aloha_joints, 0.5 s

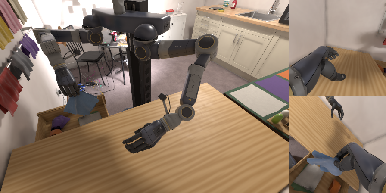R joints 35 96 -85 103 99 -56 -2, 434 4 992, 0 1 -100, 34 94 1, 0, tips 16 40 123, 20 55 125, 4 56 125, -12 51 122, -28 53 109. L joints 96 97 -125 89 24 42 102, 453 397 951, 35 -70 -62, -92 -13 -37, 69, tips 15 -5 125, 21 -89 125, 4 -89 126, -13 -90 122, -27 -88 110. Torso joints 530. Base. Camera 660 625 1449, -59 -44 -67, -58 82 -3
[1.678, 1.696, -2.174, 1.550, 0.423, 0.738, 1.780, 0.72, 0.015, -0.005, 0.125, 0.021, -0.089, 0.125, 0.004, -0.089, 0.126, -0.013, -0.090, 0.122, -0.027, -0.088, 0.110, 0.609, 1.679, -1.478, 1.790, 1.721, -0.977, -0.043, 0.00, 0.016, 0.040, 0.123, 0.020, 0.055, 0.125, 0.004, 0.056, 0.125, -0.012, 0.051, 0.122, -0.028, 0.053, 0.109, 0.530, 0.000, 0.000, 0.000]

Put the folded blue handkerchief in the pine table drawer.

[1.678, 1.696, -2.174, 1.550, 0.423, 0.737, 1.779, 0.73, 0.015, -0.004, 0.125, 0.021, -0.089, 0.125, 0.004, -0.089, 0.126, -0.013, -0.090, 0.122, -0.028, -0.091, 0.108, 0.646, 1.726, -1.514, 1.887, 1.636, -0.948, 0.175, 0.00, 0.017, 0.048, 0.120, 0.020, 0.049, 0.123, 0.004, 0.054, 0.124, -0.012, 0.051, 0.122, -0.028, 0.053, 0.109, 0.531, 0.000, 0.000, 0.000]
